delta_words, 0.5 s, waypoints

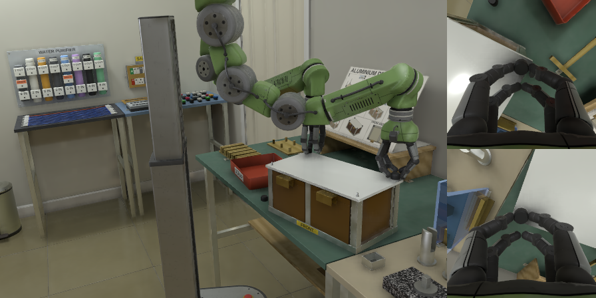R 457 442 1087, 0 100 0, -85 0 52, 21, tips 18 -19 147, 18 18 147, -18 7 144, -18 -9 144. L 276 443 1329, 0 100 0, 49 0 87, 20, tips 19 18 147, 18 -19 147, -18 -7 143, -18 7 143. Base. Camera 621, -2 30 95, 100 6 0

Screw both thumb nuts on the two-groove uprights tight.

R right 8 near 18 cw 65 close 14t500503499i500496499m500507503r500494502 L left 18 down 1 near 9 cw 65 close 14t500497499i500504499m500493503r500507503 B500500500
